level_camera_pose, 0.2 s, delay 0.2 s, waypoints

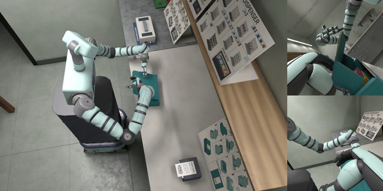R -151 1304 834, -79 57 22, 30 5 95, 60, tips 13 3 104, 18 76 105, 3 76 105. L -54 1415 969, 8 73 -68, -3 68 73, 59, tips 12 -4 105, 18 -76 105, 3 -76 105. Base. Camera 1526, -4 87 49, 100 4 0
R462826458421557522530505595060t500500500i500500500m500500500 L486854492508573432497568573059t500500500i500500500m500500500 B500500500

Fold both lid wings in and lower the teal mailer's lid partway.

R457829460417552519529510595060 L486854492507573432496568573058t500501500i501504501 B499500500
